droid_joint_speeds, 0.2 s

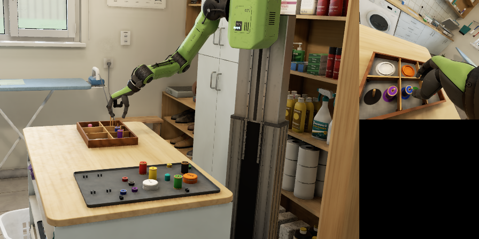R joints -12 38 102 -74 76, 398 -451 108, 4 -2 -100, 47 -88 4, 35, tips 14 22 125, 23 72 125, 6 71 125, -10 40 65. Torso joints 927. Base. Camera 1788 928 574, -78 -58 -24, -60 80 5

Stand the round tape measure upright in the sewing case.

[0.01, -0.01, 0.00, 0.00, -0.01, 0.64, 0.000, 0.000, 0.000, 0.000, 0.000, 0.000, 0.000, 0.000, 0.000, 0.000, 0.000, 0.000, 0.000, -0.008, 0.000, 0.11]
